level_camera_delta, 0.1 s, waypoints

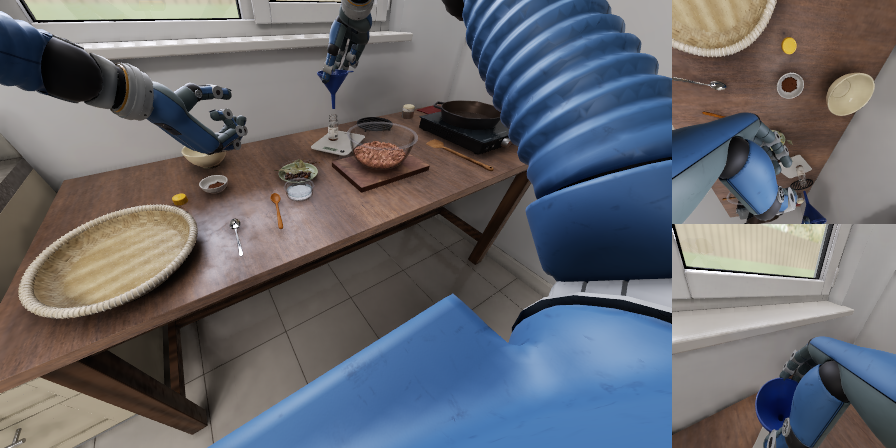R -9 174 1019, -36 93 11, 34 2 94, 102, tips 26 9 198, 42 138 200, 11 136 199, -19 69 91. L -280 198 670, 42 -5 90, -17 -99 2, 40, tips 26 -42 198, 42 -108 199, 12 -108 199, -18 -64 106. Camera 443, 0 67 74, 100 0 0

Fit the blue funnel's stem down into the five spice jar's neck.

R500507503501501498486t501512500i499493500m500495500r500500500 L500500500500501501501t500500499i500500500m500500500r500500500
